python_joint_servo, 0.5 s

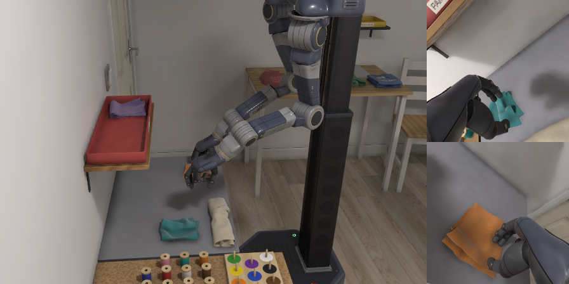R joints 65 -20 -75 67 -53 -31 47, 398 -25 18, 3 0 -100, 100 -9 3, 29, tips 16 25 124, 24 69 125, 6 69 125, -10 40 66, -21 39 60. L joints 43 -6 -10 93 28 -52 -44, 435 328 143, 14 0 -99, -99 1 -14, 43, tips 15 -18 124, 24 -76 126, 7 -76 126, -10 -40 66, -21 -39 60. Torso joints 760. Base. Camera 515 1616 942, -8 -89 -44, -100 9 0
right.servo_j([1.129, -0.356, -1.316, 1.163, -0.924, -0.540, 0.827])
right.gripper.move(0.029)
right.move_thumb(0.016, 0.025, 0.124)
right.move_index(0.024, 0.069, 0.125)
right.move_middle(0.006, 0.069, 0.125)
right.move_ring(-0.010, 0.040, 0.066)
right.move_little(-0.021, 0.039, 0.060)
left.servo_j([0.755, -0.097, -0.181, 1.632, 0.496, -0.911, -0.770])
left.gripper.move(0.043)
left.move_thumb(0.015, -0.018, 0.124)
left.move_index(0.024, -0.076, 0.126)
left.move_middle(0.007, -0.076, 0.126)
left.move_ring(-0.010, -0.040, 0.066)
left.move_little(-0.021, -0.039, 0.060)
torso.move(0.760)
base.move(0.000, 0.000, 0.000)

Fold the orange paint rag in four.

right.servo_j([0.981, -0.306, -1.146, 1.217, -0.789, -0.522, 0.723])
right.gripper.move(0.032)
right.move_thumb(0.014, 0.023, 0.125)
right.move_middle(0.006, 0.071, 0.126)
left.servo_j([0.755, -0.097, -0.181, 1.632, 0.494, -0.911, -0.768])
left.move_thumb(0.015, -0.017, 0.124)
left.move_index(0.024, -0.075, 0.126)
left.move_middle(0.006, -0.076, 0.126)
